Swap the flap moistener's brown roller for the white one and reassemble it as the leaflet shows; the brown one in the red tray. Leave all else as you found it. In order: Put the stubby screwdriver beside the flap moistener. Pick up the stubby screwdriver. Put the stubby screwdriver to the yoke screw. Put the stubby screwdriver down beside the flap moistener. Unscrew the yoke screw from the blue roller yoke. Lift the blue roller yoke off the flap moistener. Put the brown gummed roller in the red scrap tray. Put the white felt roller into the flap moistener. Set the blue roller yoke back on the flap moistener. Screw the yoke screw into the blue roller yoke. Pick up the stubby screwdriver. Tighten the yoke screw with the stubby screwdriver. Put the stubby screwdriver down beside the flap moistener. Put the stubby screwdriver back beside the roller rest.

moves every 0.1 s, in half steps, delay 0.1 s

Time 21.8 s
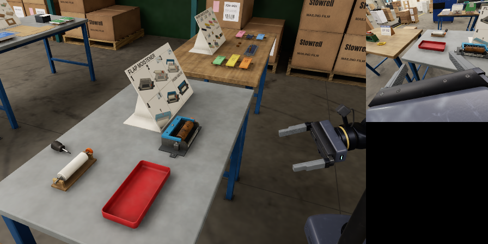C533 R569615394404529502496479598110e709593391

hold
R500498500
R500490500e500492500
R502482501e500482500
R502474501e500472500
R502466501e500466500
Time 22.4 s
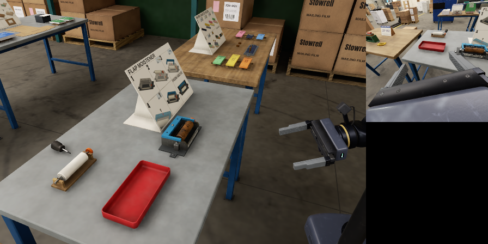C533 R569612394404529502496479598110e710590391

R500460500e500460500
R500452500e500458500
R500448500e500458500
R502452501e500460500
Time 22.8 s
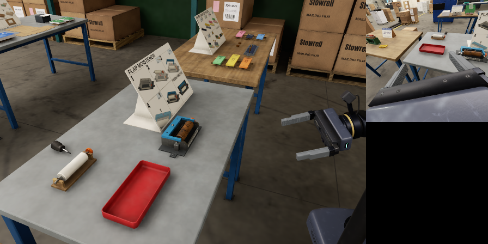C533 R568603394404529502496479598110e709581391

R502458501e500460500
R502462501e500460500
R500460500e500460500
R500460500e500460500
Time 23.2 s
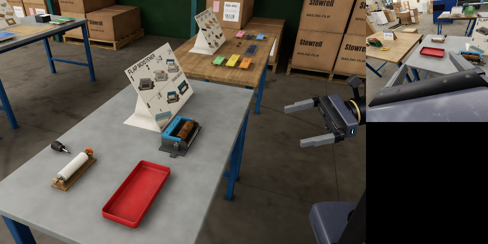C533 R569593394404529502496479598110e710572391

R502460501e500460500
R502458501e500460500
R502458501e500460500
R500460500e500460500
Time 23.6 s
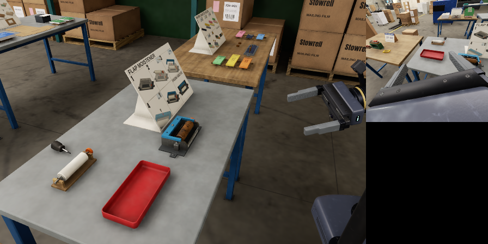C533 R569584394404529502496479598110e710563391

R500462500e500460500
R500462500e500460500
R502458501e500460500
R502458501e500460500
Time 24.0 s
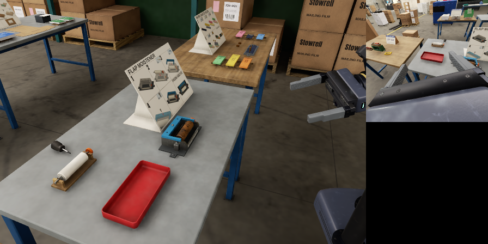C533 R568576394404529502496479598110e710555391

R502462501e500460500
R500460500e500460500
R500460500e500460500
R502460501e500460500
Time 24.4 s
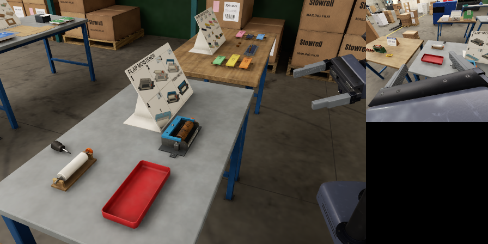C533 R568567394404529502496479598110e709546391

R502460501e500460500
R502460501e500458500
R500456500e500458500
R500458500e500458500
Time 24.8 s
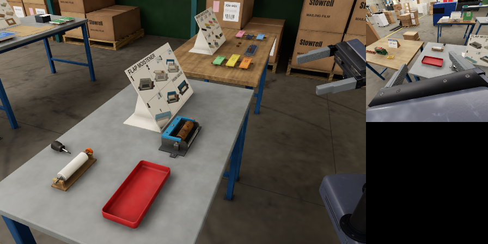C533 R568557394404529502496479598110e710537391

R502458501e500460500
R502460501e500460500
R502460501e500460500
R500466500e500460500
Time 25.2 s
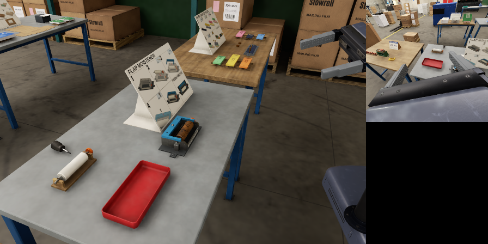C533 R569549394404529502496479598110e710528391

R500472500e500460500
R502478501e500468500
R502488501
hold
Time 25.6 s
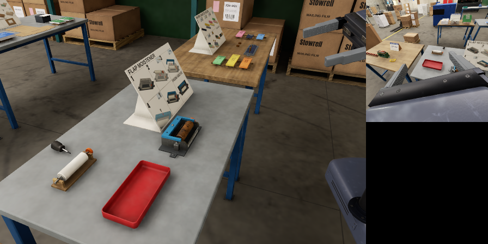C533 R569544394404529502496479598110e709522391

hold
hold
hold
B501501504
B504504510
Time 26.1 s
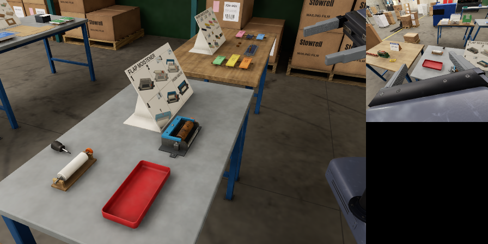C533 R568544394404529502496479598110e709522391

B507507518
B510510527
B512513535
B515515542
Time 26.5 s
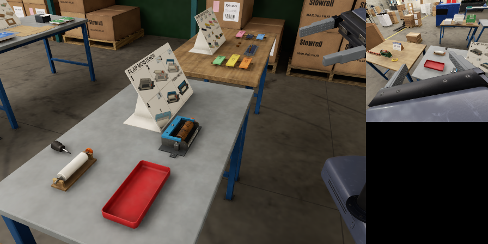C533 R564544391405529494488479597110e704522399

B518518548
B520520554
B521523561
B523525567
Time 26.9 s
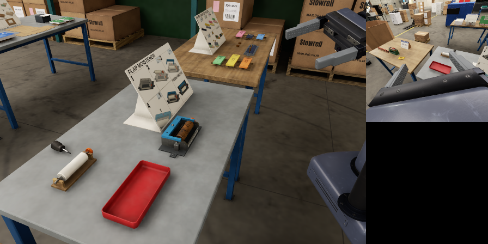C533 R556544386406529481475479594110e692522415

B524527571
B526529576
B527530578
B528531581
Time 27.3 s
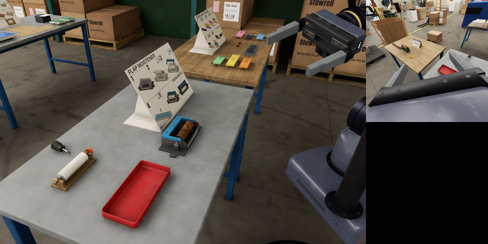C533 R546544375413529461455479587110e671522434

B529532582
B529532584
B528531583
B528531582
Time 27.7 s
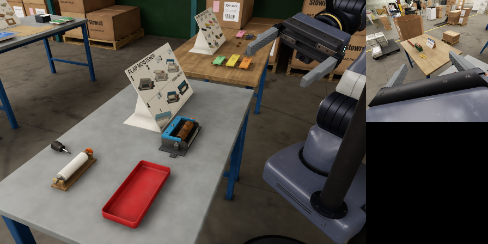C533 R537544360425529441435479573110e644522448

B528531581
B527531579
B526529575
B525527572
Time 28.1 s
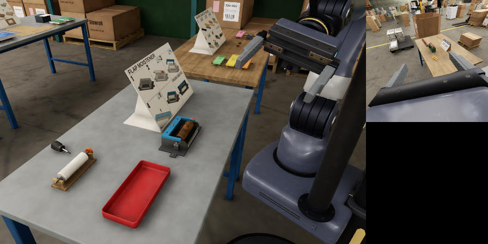C533 R532544344441529425419479555110e615522455

B523525567
B522523562
B520521556
B518519550
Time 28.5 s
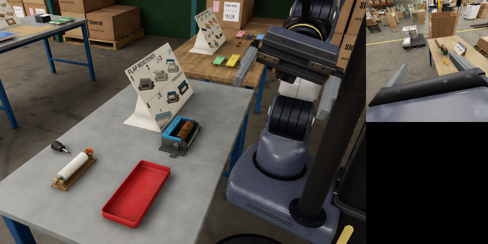C533 R531544329459529414409479536110e592522456

B515516543
B513513536
B510510527
B507507519
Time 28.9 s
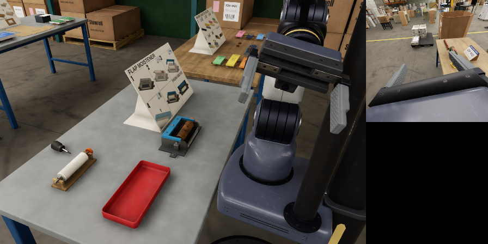C533 R532544321469529410406479526110e578522454

B504504512
hold
hold
R491500504504500505460
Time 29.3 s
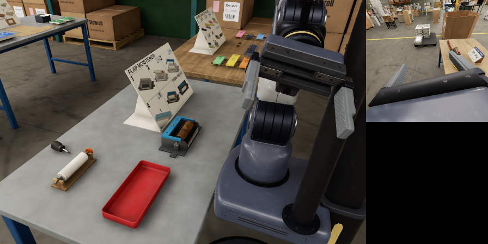C533 R532544319471529409405479524110e576522454

R479500504508498510460
R474500505509498512460
R473502507509498512464
R461506512515496518500
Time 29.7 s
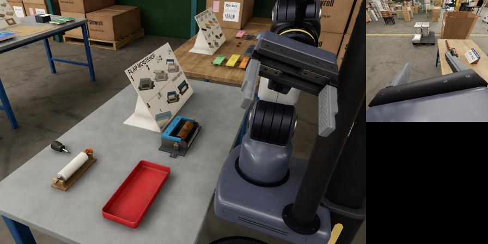C533 R527544320469533411407470521078e580521450

R448508518521494524500
R443512522525494529500
R443518526528494528500
R442520531529492526500
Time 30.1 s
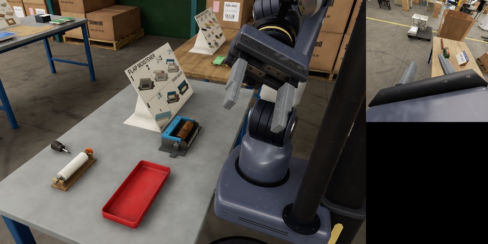C533 R517546324466540415413453512060e587519442

R443522534529492526500
R446524533530492525500
R447526534531490523500
R449526535531490523500
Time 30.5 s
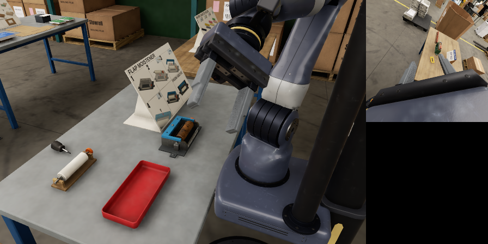C533 R505551331464552423423437494060e589516432

R451526536529488522500
R451526539530488520500
R451526539531488518500
R453526537531486518500
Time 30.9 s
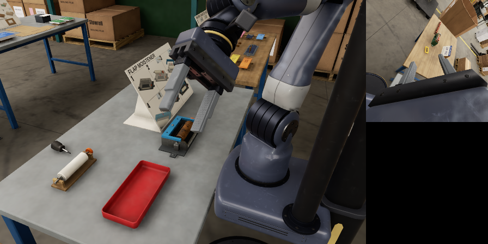C533 R495557339461562432435429472060e587514424

R453528537532486517500
R453528540532484517500
R454528538530484516500
R454528538531484514500
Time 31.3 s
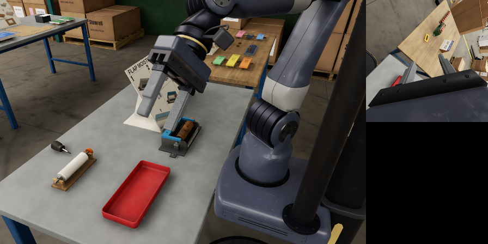C533 R484563347461572443449431448060e582511418

R455528541531482514500
R455528541531480514500
R458528540531480511500
R458528540531480511500
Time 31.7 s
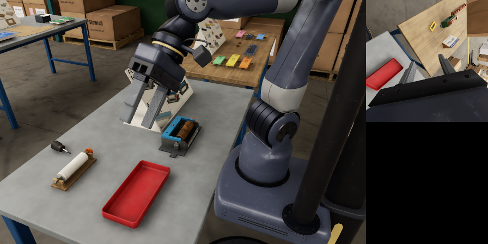C533 R475570355460580455465442427060e575509413

R457526542531480511500
R458528540530478508500
R458528540530478508500
R457528542528476507500
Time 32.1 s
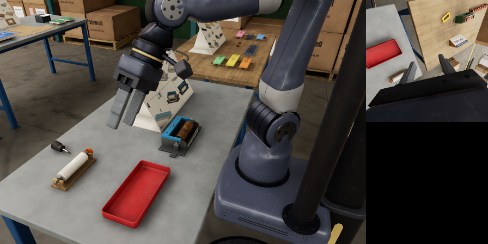C533 R465576363461586467482458411060e566508409

R458526543528476507500
R458528543529476506500
R458528540529474506500
R457528542527474505500
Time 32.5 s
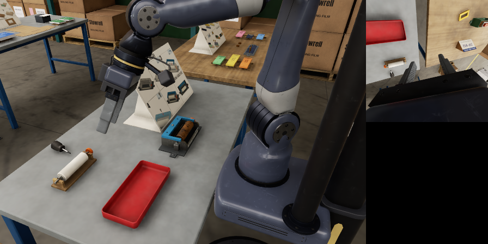C533 R455583373462590481504481402060e556508406

R457528544526474504500
R458528543526472504500
R458530543526472504500
R458530543526472504500
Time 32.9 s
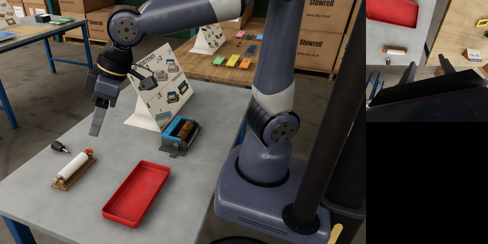C533 R447589381463592489523498403060e547509404

R458528543525472501500
R458528543525470501500
R457530544524470503500
R458530543522470502500
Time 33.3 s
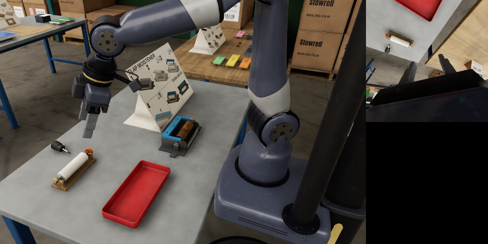C533 R436596391463593499546518413060e536511404

R458530543522470499500
R457530544523468500500
R458530543522468502500
R460530544521468501500
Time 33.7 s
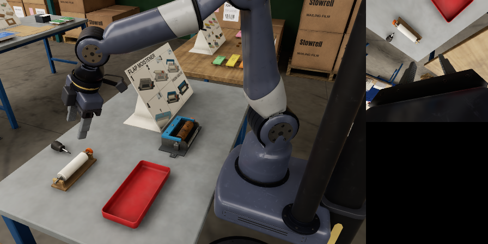C533 R428602399463593505563529428060e526515404

R458530543520468498500
R459530545520468498500
R459530545519468500500
R459530545519466500500
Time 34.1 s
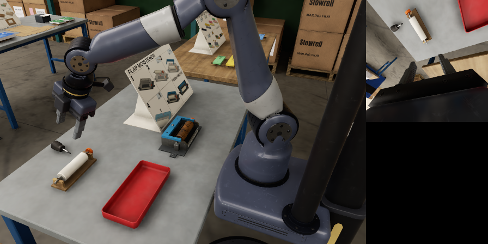C533 R418609409463592510579537451060e516519406

R458532543519466500500
R457532544519468500500
R459532545519468500500
R461532547519466500500
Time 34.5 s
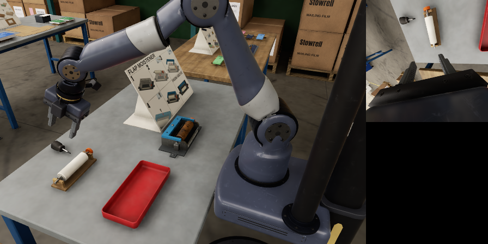C533 R408618419461591513589541481060e507526409

R460532544519466500500
R460532544520466498500
R459534545520466498500
R460534548517466499500
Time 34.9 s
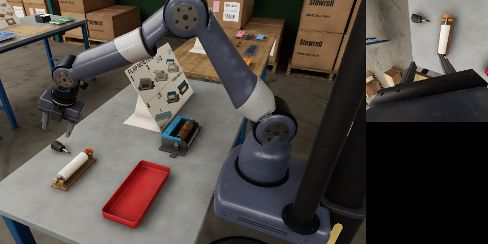C533 R399624428459590515591541507060e498533413

R463534548517466499500
R463534548520468498500
R464536546520468498500
R464536546520466498500
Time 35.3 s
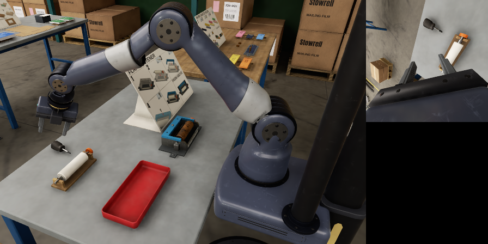C533 R391632438457589517587536535060e490542418

R464536549520466498500
R467536548520468498500
R470536550521468496500
R473538549521470496500
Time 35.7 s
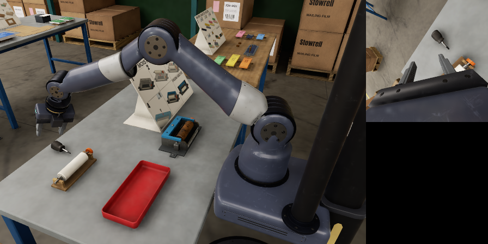C533 R383641448454587519575526560060e484553423

R477540551522470494500
R485540549522470494500
R494538545520474493500
R505528535516480496500
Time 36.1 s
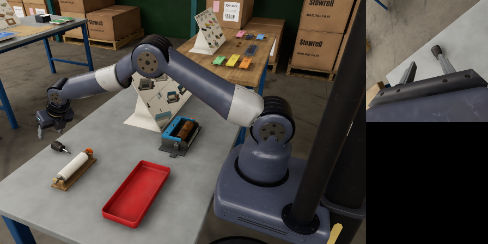C533 R378650459454586522560512579060e479564428

R510518522513486498500
R512510514508490498500
R512508512505494499500
R513508510505494499500
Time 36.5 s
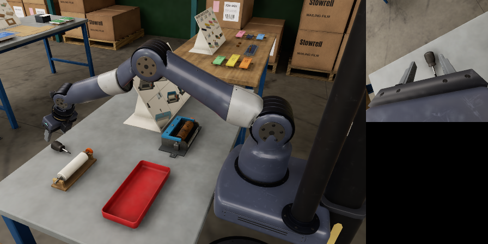C533 R380655464454585525551503586060e479564429

R512508507507494497500
R508504507
R503500502
hold
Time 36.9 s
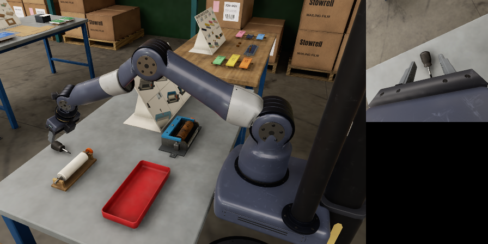C533 R381656465454585526549500587060e480564430

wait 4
R503496499
hold
hold
hold
